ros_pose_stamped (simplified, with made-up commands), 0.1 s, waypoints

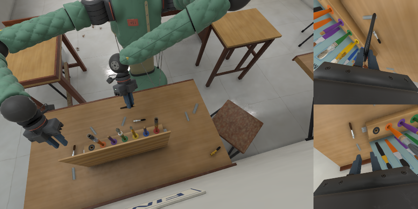R 800 -479 183, 38 11 -92, -1 99 11, 26. L 671 -168 138, 62 1 -78, -52 75 -41, 14. Base. Camera 1032 -122 807, -44 11 -89, 25 97 0
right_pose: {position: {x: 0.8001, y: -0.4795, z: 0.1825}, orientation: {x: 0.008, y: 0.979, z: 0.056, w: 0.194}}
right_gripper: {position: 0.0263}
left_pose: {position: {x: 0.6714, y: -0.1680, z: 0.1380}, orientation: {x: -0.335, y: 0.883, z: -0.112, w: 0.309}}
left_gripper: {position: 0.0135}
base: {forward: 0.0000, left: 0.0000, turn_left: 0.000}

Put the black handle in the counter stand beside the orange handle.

right_pose: {position: {x: 0.8214, y: -0.5372, z: 0.1875}, orientation: {x: 0.045, y: 0.997, z: 0.018, w: 0.054}}
left_pose: {position: {x: 0.7025, y: -0.2594, z: 0.1546}, orientation: {x: -0.225, y: 0.878, z: -0.088, w: 0.414}}
left_gripper: {position: 0.0004}
base: {forward: 0.0000, left: 0.0001, turn_left: 0.001}
